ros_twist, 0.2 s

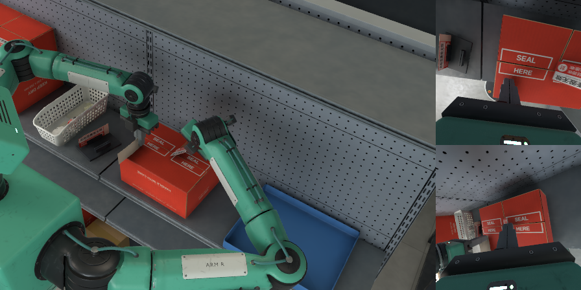R 589 -148 203, 37 46 -81, -2 -86 -51, 0. L 552 19 151, 0 0 -100, -3 -100 0, 0. Base. Camera -235 -654 1182, 63 32 -71, 53 -84 9

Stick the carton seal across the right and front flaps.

right_twist: {linear: {x: -0.004, y: -0.067, z: -0.064}, angular: {x: 0.00, y: 0.00, z: 0.00}}
right_gripper: {position: 0.000}
left_twist: {linear: {x: 0.000, y: 0.000, z: 0.000}, angular: {x: 0.00, y: 0.00, z: 0.00}}
left_gripper: {position: 0.000}
cmd_vel: {linear: {x: 0.000, y: 0.000}, angular: {z: 0.00}}
